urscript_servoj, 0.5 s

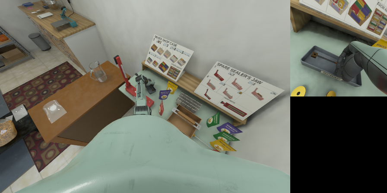R joints 3 30 56 -32 -64 77, 757 -119 780, 16 8 -98, 38 -93 -1, 0, tips 23 47 129, 25 66 131, 8 52 86, -13 49 76. Torso joints 680. Camera 97 -8 1644, 51 -6 -86, -12 -99 0
servoj([0.0533, 0.5282, 0.9775, -0.5543, -1.1195, 1.3392])
rq_move(255)
set_thumb([0.023, 0.047, 0.129])
set_index([0.025, 0.066, 0.131])
set_middle([0.008, 0.052, 0.086])
set_ring([-0.013, 0.049, 0.076])
set_torso([0.680])

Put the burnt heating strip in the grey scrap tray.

rq_move(245)
set_thumb([0.023, 0.040, 0.129])
set_index([0.024, 0.074, 0.131])
set_middle([0.008, 0.052, 0.088])
set_ring([-0.013, 0.049, 0.078])
